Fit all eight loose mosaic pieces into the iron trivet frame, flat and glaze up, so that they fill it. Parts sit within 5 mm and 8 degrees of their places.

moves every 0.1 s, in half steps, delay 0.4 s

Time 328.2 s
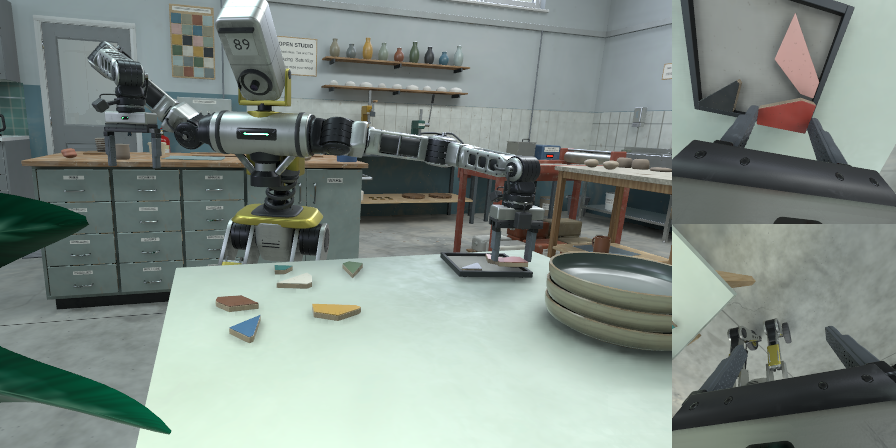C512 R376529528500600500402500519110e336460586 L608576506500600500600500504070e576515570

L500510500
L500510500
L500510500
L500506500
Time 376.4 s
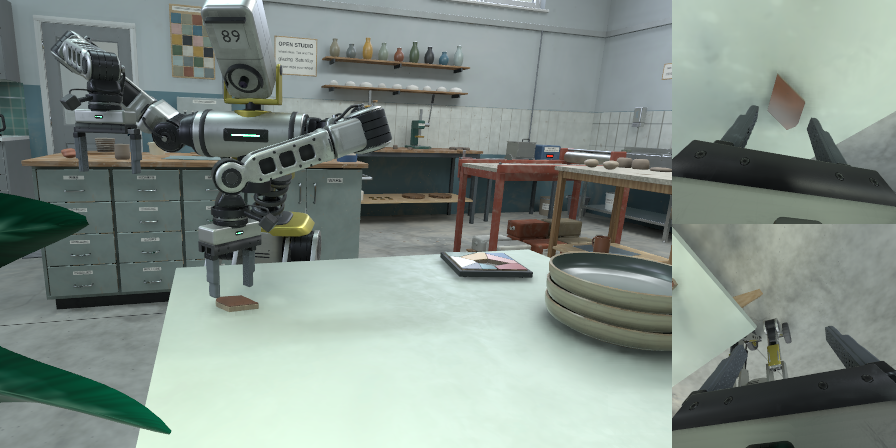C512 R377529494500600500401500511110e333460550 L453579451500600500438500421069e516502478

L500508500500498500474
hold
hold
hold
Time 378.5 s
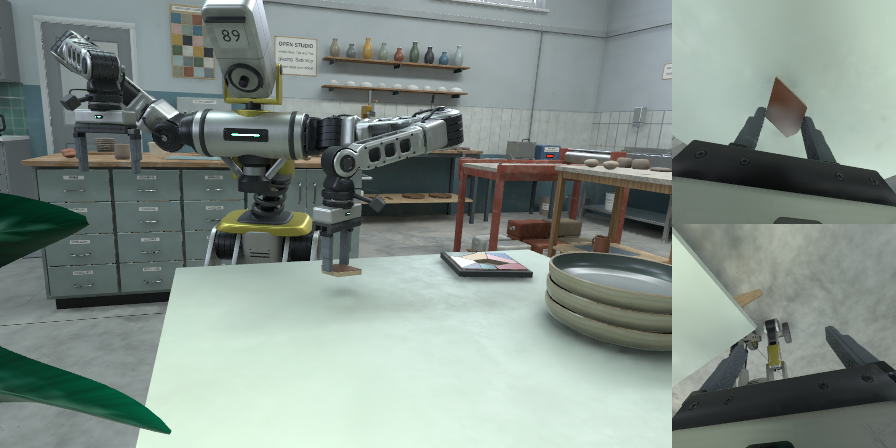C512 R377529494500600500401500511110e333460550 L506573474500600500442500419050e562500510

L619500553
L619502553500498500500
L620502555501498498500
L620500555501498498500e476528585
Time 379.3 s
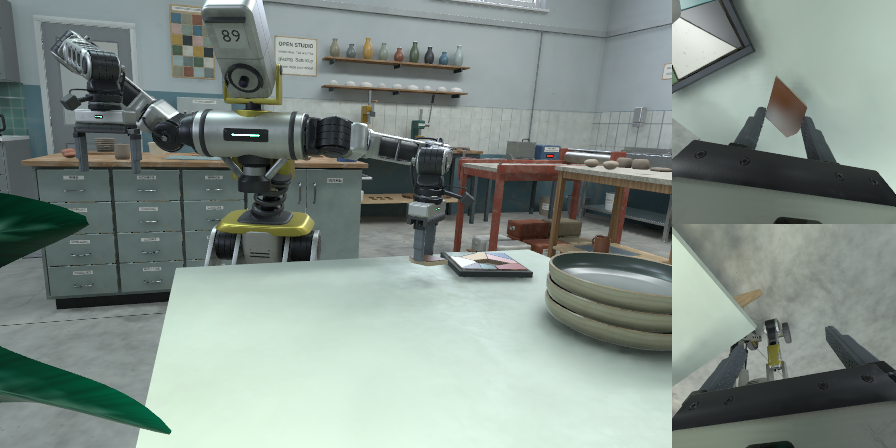C512 R377529494500600500401500511110e333460550 L556573498499600500445499417050e571519566

L602502545e493498515
L583504538501498498500e498498506
L555512524501498498500
L528518512
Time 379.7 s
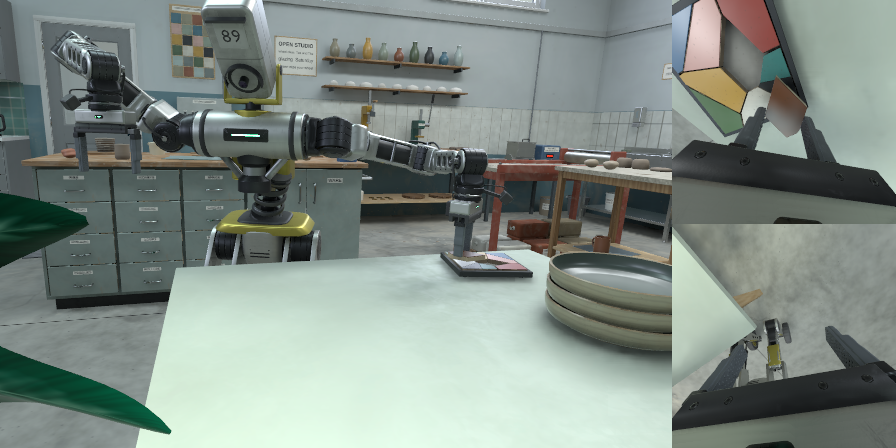C512 R377529494500600500401500511110e333460550 L582573509499600500446499416050e567523579

L512512504
L504504501
hold
hold
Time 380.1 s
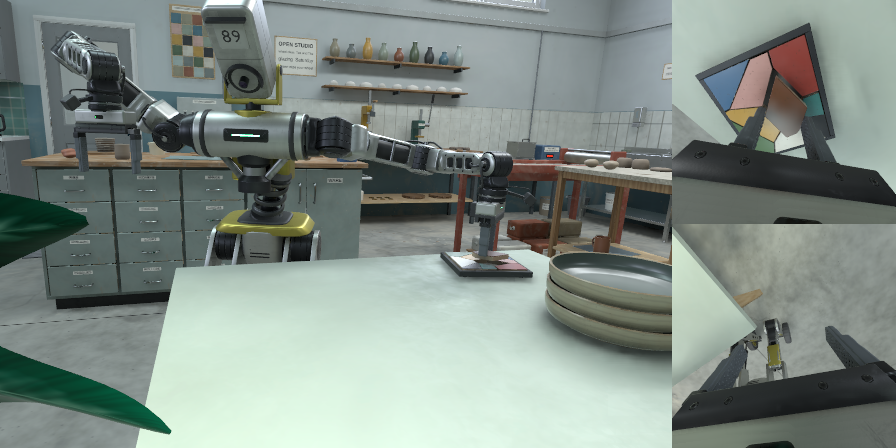C512 R377529494500600500401500511110e333460550 L597575516499600500448500415050e566523581

L502500501
L502504501
L500508500
L500508500
L500510500
L500510500
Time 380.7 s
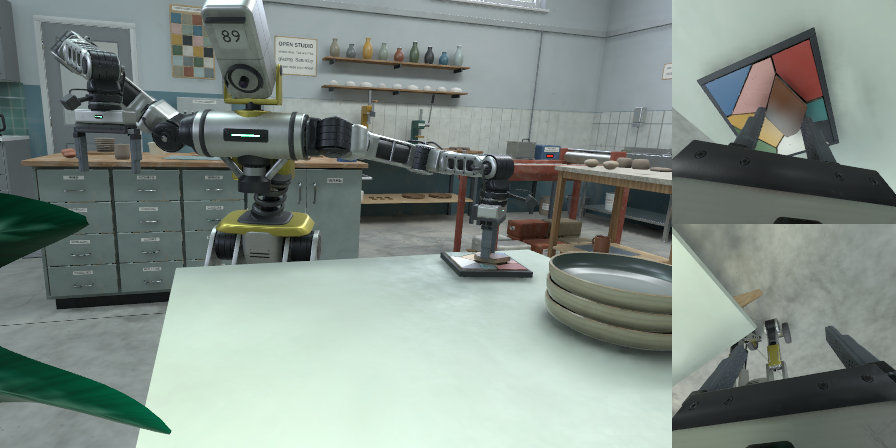C512 R377529494500600500401500511110e333460550 L598577517500600500448500415050e566522581

L500508500
L501506498
hold
hold
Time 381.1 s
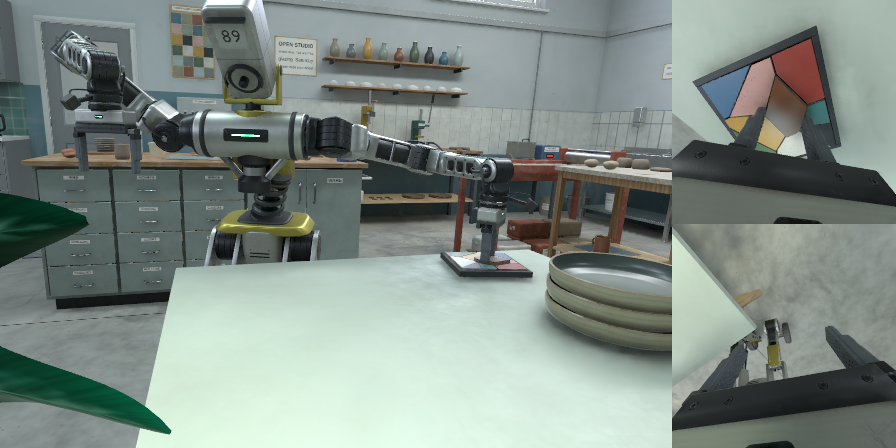C512 R377529494500600500401500511110e333460550 L598579517500600500448500415050e566522581

hold
L499500502500500500510
L499500502500500500507
L500500500
hold
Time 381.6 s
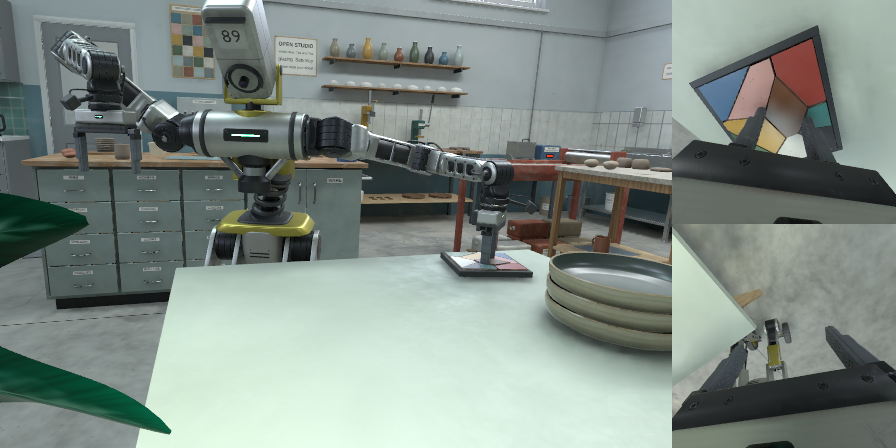C512 R377529494500600500401500511110e333460550 L598580516500600500448500415050e566523581

L497490498
L491474495500502500500e499502502
L473450489500504500500
L448424479500506500500
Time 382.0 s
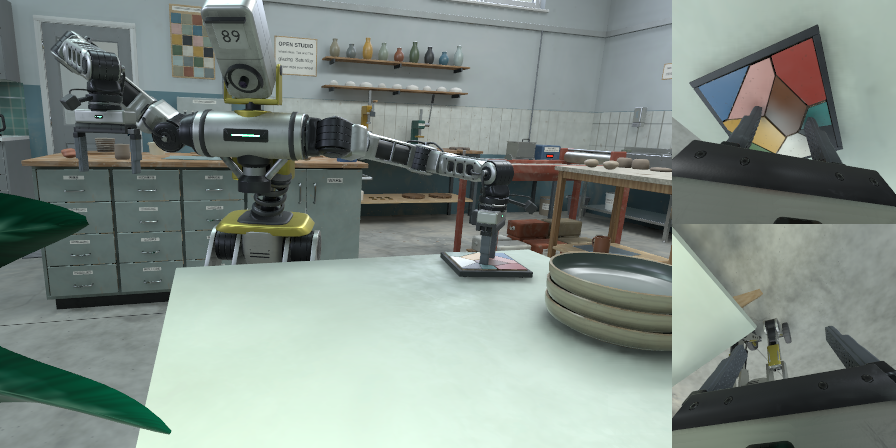C512 R377529494500600500401500511110e333460550 L598580517500600500448500415060e566523581

L422410469500510500540e509464495
L402408463502514501540e514440488
L388422457502516501540e517434478
L382448455502518501520e519456464
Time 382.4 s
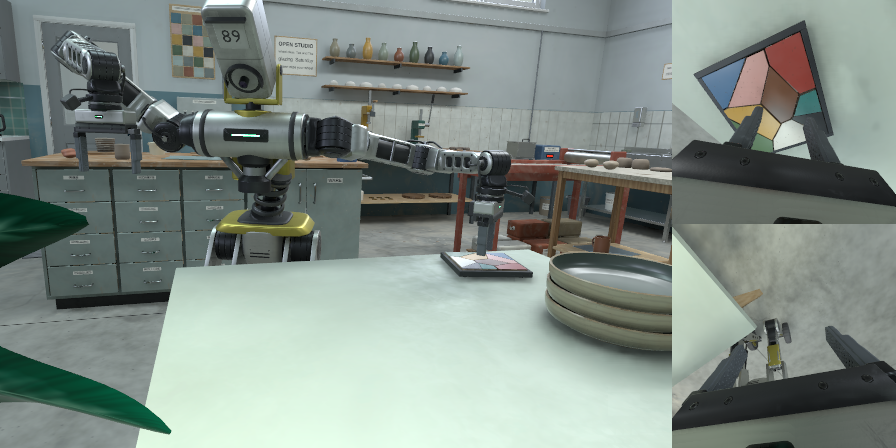C512 R377529494500600500401500511110e333460550 L594572515500600500446500416057e566522581

L382474455502518501500e520484449
L382490455500516503500e521492438
L382498455500516503500e520494424
L382502455500516503500e517496408
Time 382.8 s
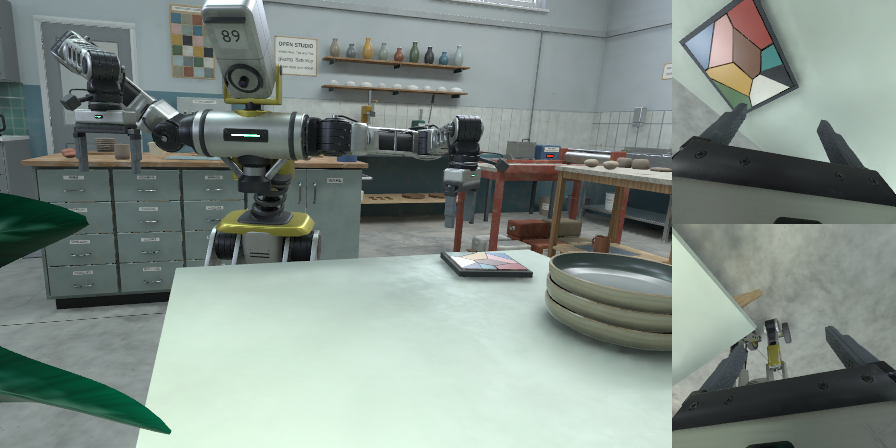C512 R377529494500600500401500511110e333460550 L572554506501600500437500422109e568511579

L382502455499516502500
L382500455500516500500
L385500455500516500500
L385502455500516503500
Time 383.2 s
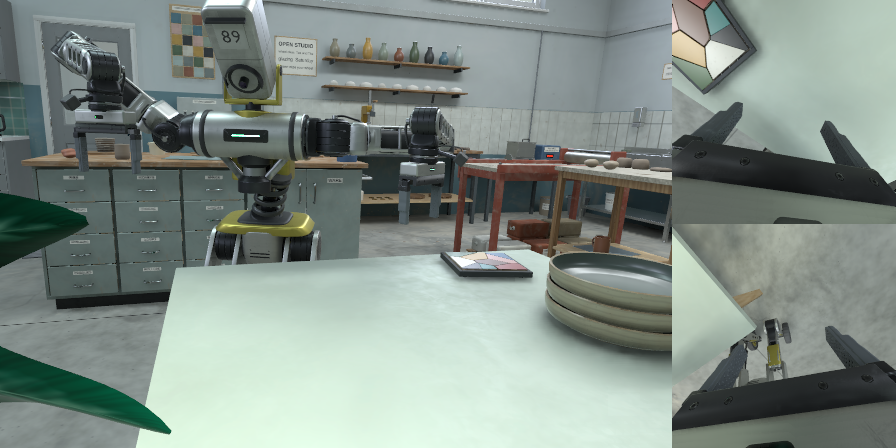C512 R377529494500600500401500511110e333460550 L546552497501600500428501431109e573509565

Re500498500 L384502456500518503500e465488367
L384500456499518502500e450482371
L385498455499516502500
L385500455499516502500
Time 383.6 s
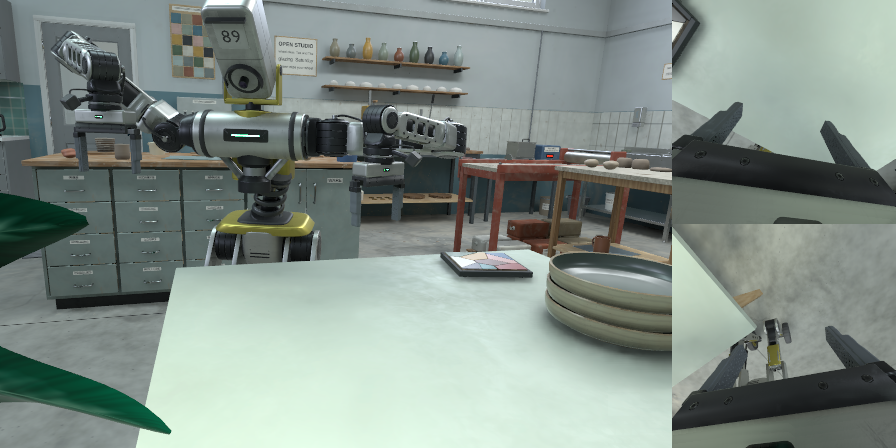C512 R377529494500600500401500511110e333460550 L521552487501600500420501440109e573507539

L384500456500516500500
L387500456500516500500
L397500459499514502500
L414500467499512502500
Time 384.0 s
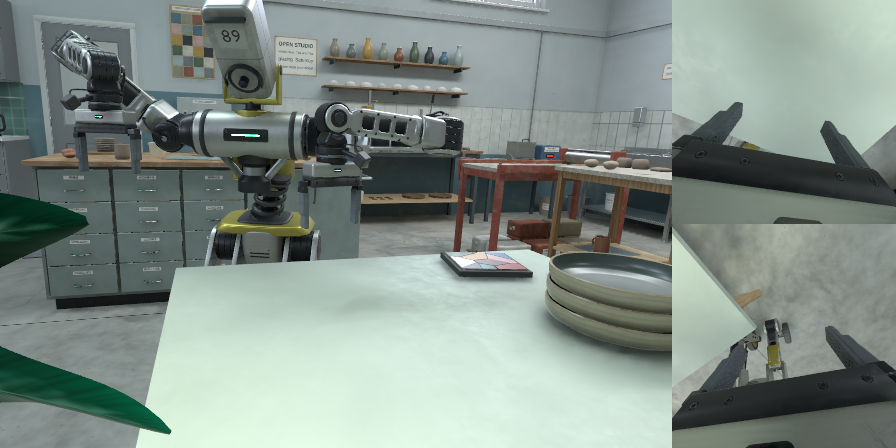C512 R377529494500600500401500511110e333460550 L496552477500600500413500451109e563504511

L437500476499510502500
L466500485
L486500492499502502500
L495500496
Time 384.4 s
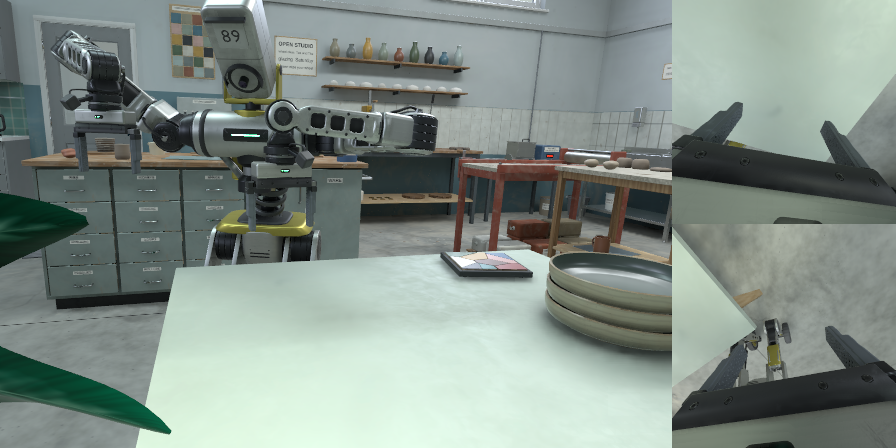C512 R377529494500600500401500511110e333460550 L472552469501600500408501461109e543503490

hold
hold
hold
hold
